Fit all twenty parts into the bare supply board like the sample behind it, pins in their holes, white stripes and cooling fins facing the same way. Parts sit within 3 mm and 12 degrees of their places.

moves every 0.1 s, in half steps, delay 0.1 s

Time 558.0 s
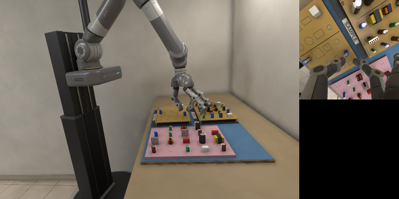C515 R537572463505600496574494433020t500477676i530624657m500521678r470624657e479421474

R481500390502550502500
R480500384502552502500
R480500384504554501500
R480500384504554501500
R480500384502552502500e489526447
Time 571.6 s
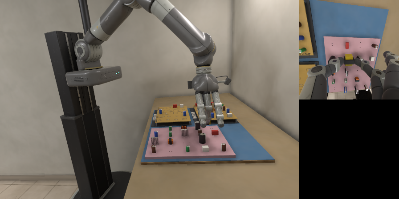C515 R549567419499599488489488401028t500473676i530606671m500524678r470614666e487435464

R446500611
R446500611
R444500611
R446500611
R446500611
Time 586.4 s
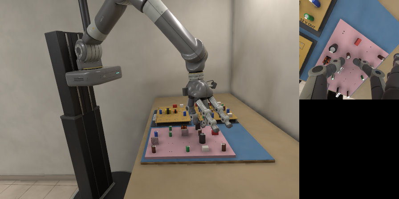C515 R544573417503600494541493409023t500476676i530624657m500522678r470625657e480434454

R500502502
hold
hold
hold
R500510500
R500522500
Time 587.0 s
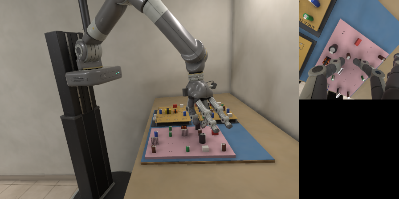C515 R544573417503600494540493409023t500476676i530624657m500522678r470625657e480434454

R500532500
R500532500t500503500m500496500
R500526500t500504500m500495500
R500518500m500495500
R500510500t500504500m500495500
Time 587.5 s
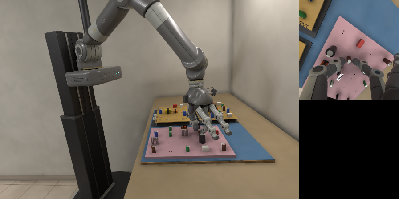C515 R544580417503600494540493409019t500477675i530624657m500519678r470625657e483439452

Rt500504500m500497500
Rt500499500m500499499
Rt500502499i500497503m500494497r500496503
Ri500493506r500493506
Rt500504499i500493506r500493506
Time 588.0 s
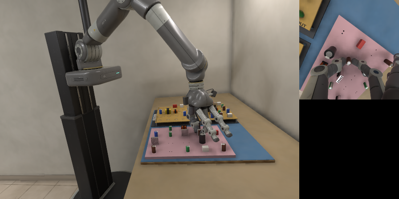C515 R544582417503600494540493409014t500479676i530624657m500516678r470624658e483439452

Ri500493506m500495499r500493505
R500488500i500493505r500492506
R500474502t500503499i500495504r500492505
R499450508r500494504
R497434521i500497502r500494504
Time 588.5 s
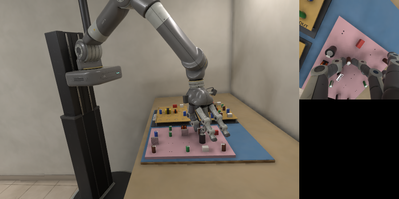C515 R544579417503600494540493409013t500480676i530613666m500516678r470612667e482438453

R494448550i500500499
R492472581
R491490603i500498501r500498501
R492498617i500493504
R488500622
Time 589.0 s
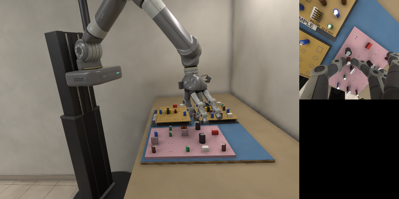C515 R543568434503600494540493409013t500480676i530612667m500516678r470606670e479426464

R486500622e502476559
R488500622
R490500619
R490502609
R490508593502500502500
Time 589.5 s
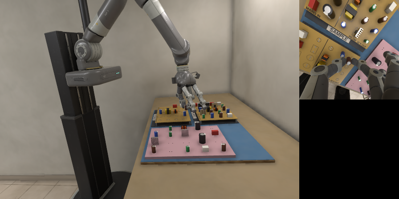C515 R540568467503600493540493409013t500480676i530605671m500516678r470605671e481419482

R494522560
R497536529
R500534510
R500522502
hold
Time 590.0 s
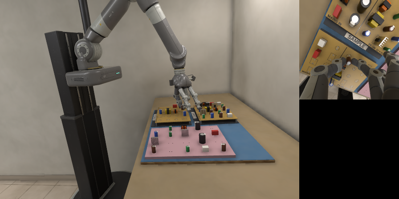C515 R538575482502600494540494409013t500480676i530605671m500516678r470605671e485422490

R500502498
hold
hold
hold
R500502500
R500506500
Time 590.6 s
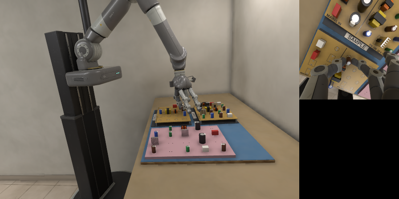C515 R538576482503600494540494409013t500480676i530605671m500516678r470605671e485422489

R500508500
R500508500
hold
hold
hold
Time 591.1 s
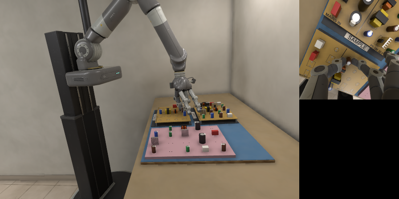C515 R538578482503600494540494409013t500480676i530605671m500516678r470605671e487423489

hold
hold
R500504500
R500506500t500502499m500497499
Rt500501500m500499500
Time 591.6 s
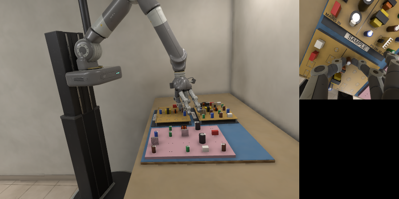C515 R538578482503600494540494409013t500480676i530605671m500516678r470605671e487423489

R500502500t500499500m500501500
Rt500498500m500502500
Rt500496500m500503500
Rt500497500
Rt500499500i500505497m500503500r500506497
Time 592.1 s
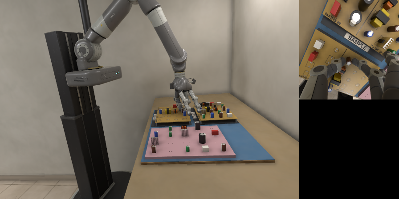C515 R538578482503600494540494409018t500477676i530605671m500518678r470605671e487424489

Ri500512493r500512492
Ri500515490r500514491
Ri500512491r500512491
R500498498r500508494
R500488498i500505496r500505496
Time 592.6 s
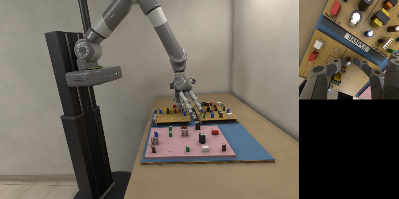C515 R538578482503600494540494409021t500477676i530620662m500521678r470621660e487424489

R500476500i500505496
R500466500
R501462496500498500500t500496500m500504500
R506474479500490500500t500494500i500502498m500506500r500501499
R515490455500480500500m500506500
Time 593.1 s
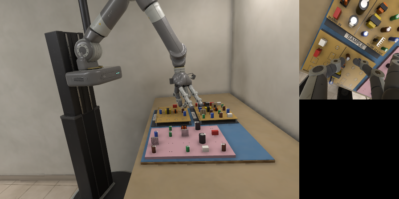C515 R539571481503600494542493409024t500475676i530623659m500523678r470624658e483420489

R524498425502468502500
R530500402503458504500r500502498
R536502388502452502500
R537500384502448502500
R537500384502448502500
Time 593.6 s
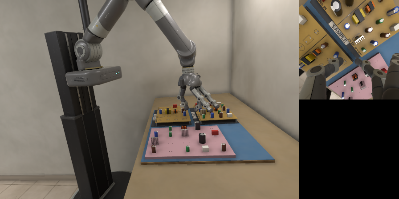C515 R546571457503600497572496430033t500471676i530623659m500527678r470623659e482424472

R537500384502448502500
R537500384502448502500
R537500386502448502500
R533500399500454502500
R526502416500462502500
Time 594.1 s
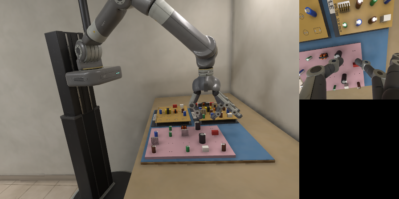C515 R556570425501600500596499473033t500471676i530623659m500527678r470623659e481439450

R517506448500474500500
R507512472498488500500
R505510491498496498500
R502508500
hold
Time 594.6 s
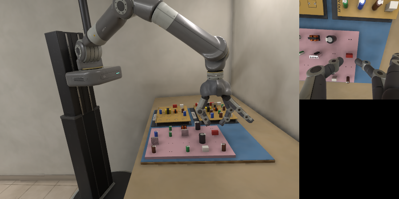C515 R560573415500600501599500489034t500471676i530623659m500527678r470623659e482449444

R500502500
hold
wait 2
R500510500e499508494
R500522500e503516491
R500532500e507522493
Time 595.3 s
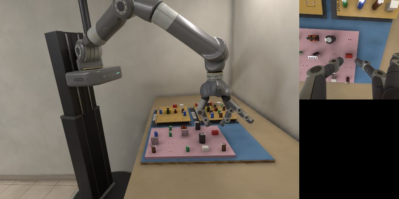C515 R560574415500600500599500489034t500471676i530623659m500527678r470623659e482450443

R500536500t500504500i500502498m500495500r500502498
R498528502t500505500m500494500
R498520500
R500510500t500505500m500496500
Rt500502499i500502498m500495498r500502498
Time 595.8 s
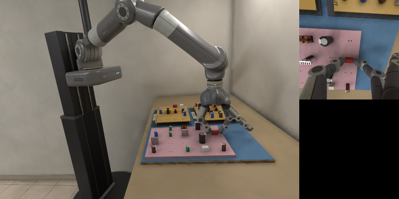C515 R559582415500600500599500489025t500475676i530622659m500523678r470622659e484455442

Rt500503499i500498501m500493498r500498501
Ri500496503r500496503
Rt500504499i500496503r500496503
R500500500i500498501r500499501
Rm500494498r500501499
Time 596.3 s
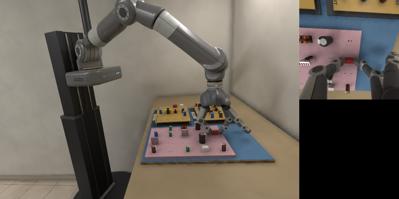C515 R560582415500600500599500489023t500476676i530614666m500521678r470614666e484455442

R500490500
R498476502i500504497r500500499
R497450507r500497502
R493430515r500494504
R480436538i500504497r500493504
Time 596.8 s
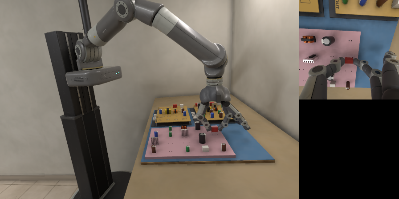C515 R559577416500600500599500489022t500476676i530610669m500521678r470613666e483451443

R464460563
R454480585
R448492600
R445500605
R443500605
